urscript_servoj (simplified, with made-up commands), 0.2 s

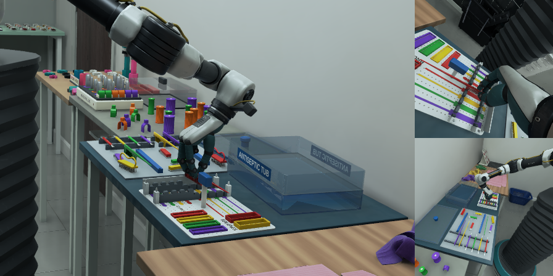R joints -13 62 83 87 -102 -139, 193 -524 58, 0 0 -100, -67 74 0, 0, tips 15 39 124, 24 52 125, 6 54 125, -10 43 56, -22 42 51. Torso joints 448. Base. Camera -1330 -982 542, 93 27 -24, 29 -96 6
servoj([-0.2261, 1.0823, 1.4553, 1.5252, -1.7849, -2.4290])
rq_move(255)
set_thumb([0.015, 0.039, 0.124])
set_index([0.024, 0.052, 0.125])
set_middle([0.006, 0.054, 0.125])
set_ring([-0.010, 0.043, 0.056])
set_little([-0.022, 0.042, 0.051])
set_torso([0.448])
set_base([0.000, 0.000, 0.0000])

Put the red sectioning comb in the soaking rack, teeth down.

servoj([-0.1309, 1.0120, 1.3413, 1.4763, -1.8775, -2.4708])
set_thumb([0.017, 0.050, 0.120])
set_index([0.022, 0.046, 0.124])
set_middle([0.006, 0.049, 0.123])
set_ring([-0.010, 0.042, 0.056])
set_little([-0.021, 0.041, 0.051])
set_base([0.000, 0.000, 0.0002])
